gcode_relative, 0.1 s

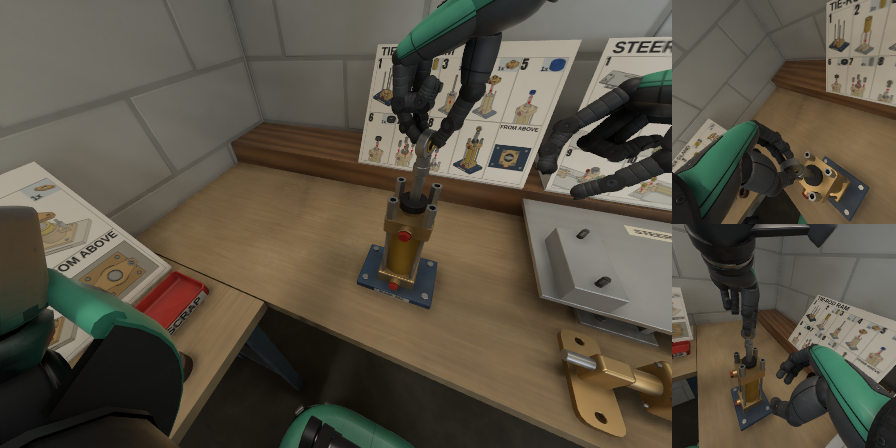R 444 -102 1105, -22 48 -85, 74 64 18, 27, tips 15 26 124, 24 68 125, 6 67 125, -10 40 66, -21 39 59. L 441 48 1137, 0 0 -100, -40 -92 0, 11, tips 15 -33 125, 24 -59 125, 6 -59 125, -10 -40 66, -21 -39 59. Base. Head 24 36. Camera 154 35 1256, 63 33 -71, 40 -91 -7

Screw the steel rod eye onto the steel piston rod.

T1 G91 G1 X0.1 Y8.3 Z-1.5 A2.7 B2.0 C-2.5 S26.9
T2 G91 G1 X0.1 Y0.8 Z0.1 A0.1 B0.1 C-8.6 S10.5
T2 M100 (thumb) -0.2 -1.7 0.4
T2 M100 (index) 0.1 -4.0 0.1
T2 M100 (middle) 0.0 2.5 0.3
